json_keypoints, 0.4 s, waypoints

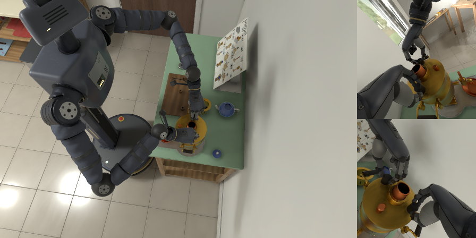R 540 -112 252, 20 6 -98, 93 32 21, 19, tips 14 29 124, 24 64 126, 6 62 125, -10 43 56, -22 42 51. L 537 14 251, 8 -19 -98, -34 92 -21, 19, tips 14 -30 124, 24 -65 125, 6 -63 125, -11 -43 56, -22 -42 51. Base. Camera 542 -484 1313, -7 40 -92, 98 19 1
{"right": {"points": [516.5, -120.0, 369.9, 522.3, -118.6, 248.4, 558.3, -106.2, 256.5], "thumb": [14.1, 29.2, 123.9], "index": [23.8, 64.3, 125.9], "middle": [5.9, 62.0, 124.9], "ring": [-9.7, 42.7, 55.8], "little": [-21.9, 41.7, 50.9]}, "left": {"points": [527.7, 36.9, 368.6, 530.2, 31.6, 247.2, 543.4, -4.1, 255.2], "thumb": [14.4, -30.4, 123.7], "index": [23.9, -65.0, 125.5], "middle": [6.2, -63.4, 124.6], "ring": [-10.5, -43.4, 55.7], "little": [-21.9, -41.7, 50.6]}, "base": [0.0, 0.0, 0.000]}

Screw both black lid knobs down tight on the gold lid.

{"right": {"points": [516.3, -119.2, 369.2, 529.0, -115.3, 249.4, 551.2, -107.6, 254.4], "thumb": [21.2, 44.7, 120.0], "index": [21.8, 54.3, 122.9], "middle": [5.9, 57.8, 122.9], "ring": [-9.9, 42.2, 56.1], "little": [-21.4, 41.0, 51.2]}, "left": {"points": [527.3, 36.7, 368.5, 532.4, 24.3, 248.7, 540.5, 2.2, 253.7], "thumb": [13.4, -48.5, 117.7], "index": [21.4, -49.9, 120.4], "middle": [6.3, -56.5, 121.8], "ring": [-10.7, -43.7, 55.4], "little": [-21.1, -40.9, 51.2]}}
